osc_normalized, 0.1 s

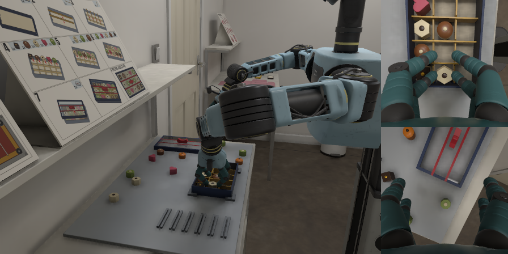R 462 -314 944, 38 18 -91, 42 -91 0, 112, tips 19 -66 131, 19 66 131, -19 66 131, -19 -66 131. L 396 63 876, 0 -41 -91, -100 -1 1, 20, tips 19 18 132, 19 -18 131, -19 -19 131, -19 19 131. Base. Camera 250 999 1364, 22 -92 -32, -97 -23 1

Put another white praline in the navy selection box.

[0.000, 0.000, 0.000, 0.000, 0.000, 0.000, -1.00, 0.000, 0.000, 0.000, 0.000, 0.000, 0.000, 0.000, 0.000, 0.000, 0.000, 0.000, 0.000, 0.003, 0.001, 0.017, 0.000, 0.000, 0.000, 0.16, 0.000, 0.009, 0.003, 0.000, -0.009, 0.000, 0.000, -0.023, 0.002, 0.000, 0.023, 0.002, 0.000, 0.000, 0.000]
